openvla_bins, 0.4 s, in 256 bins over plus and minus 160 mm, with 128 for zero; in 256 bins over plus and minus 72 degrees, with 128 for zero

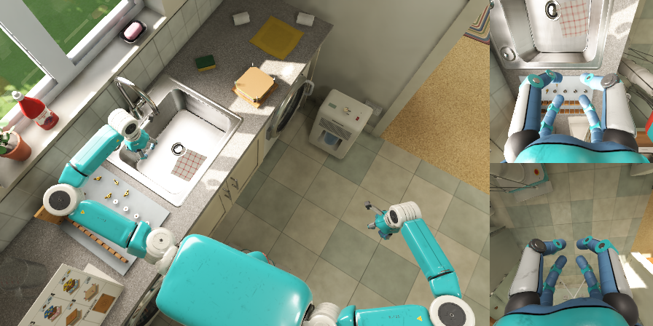R 485 229 1191, 2 35 94, 99 -12 2, 26, tips 0 -20 123, 20 0 123, 0 20 123, -20 0 123. L -377 -54 1241, 3 35 94, 98 -20 4, 40, tips 0 27 123, 27 0 124, 0 -27 123, -26 0 123. Base. Camera 1438, -3 -35 -93

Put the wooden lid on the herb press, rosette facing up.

128 128 128 128 128 128 54 128 128 128 128 128 128 128 128 128 128 128 128 45 159 123 128 128 128 81 128 128 128 128 128 128 128 128 128 128 128 128 128 128 128
